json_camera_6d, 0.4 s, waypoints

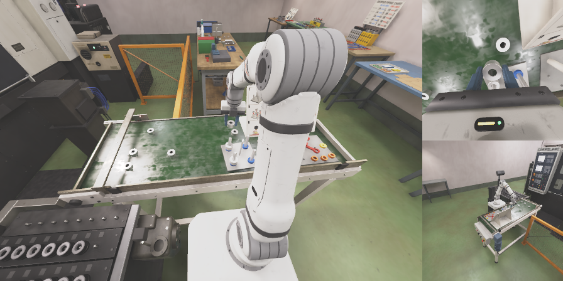R 103 -90 729, 0 67 74, 100 5 -5, 40. Base. Head -6 48. Camera 597, 0 -67 -74
{"arm": {"position": [0.103, -0.090, 0.729], "rotation": [0.072, -0.743, 0.666, 0.997, 0.052, -0.050], "gripper": 0.040}, "base": [0.000, 0.000, 0.000], "head": [-0.099, 0.839]}

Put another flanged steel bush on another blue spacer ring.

{"arm": {"position": [0.173, -0.052, 0.662], "rotation": [0.081, -0.736, 0.672, 0.997, 0.057, -0.057], "gripper": 0.030}, "base": [0.000, 0.000, 0.000], "head": [-0.099, 0.839]}
